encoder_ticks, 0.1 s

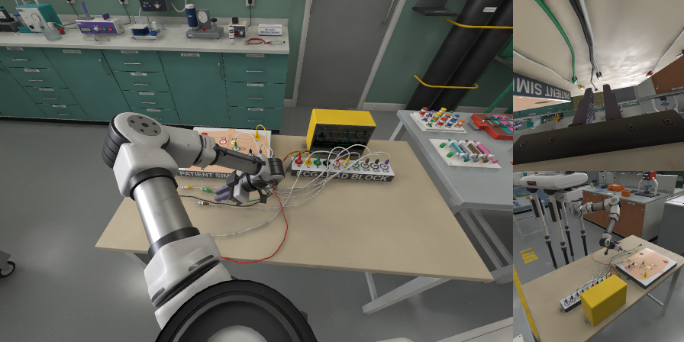R joints -26 104 124 113 -72 -103 18, 692 15 878, 21 77 -61, -97 26 -2, 17. Torso joints 677. Base. Camera 248 -18 1468, 66 -15 -74, -22 -98 0
1756,3234,3458,3332,1225,874,2249,17,677,0,0,2048

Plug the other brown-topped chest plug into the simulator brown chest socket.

1765,3222,3479,3341,1247,874,2238,17,677,0,0,2048
